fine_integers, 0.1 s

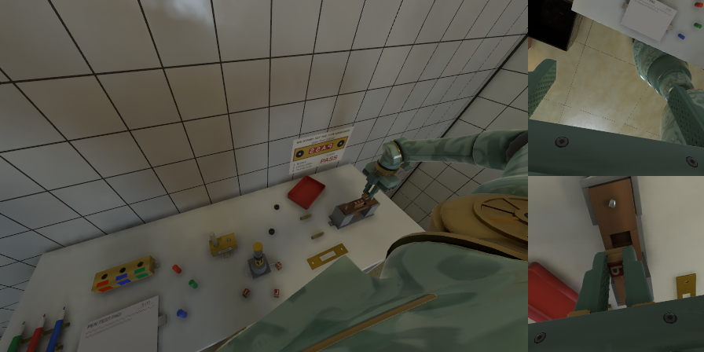R 269 -641 933, 1 1 -100, -99 17 -1, 15. L 341 457 1450, 0 0 -100, 0 -100 0, 110. Base. Head -31 45. Camera 103 -42 1487, 60 -37 -71, -52 -85 0
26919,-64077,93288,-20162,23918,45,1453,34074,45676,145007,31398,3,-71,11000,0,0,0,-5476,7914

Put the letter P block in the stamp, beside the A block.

26645,-64954,91642,-20094,24048,-123,0,34090,45683,145001,31403,4,-76,11000,-1,-2,0,-5469,7914
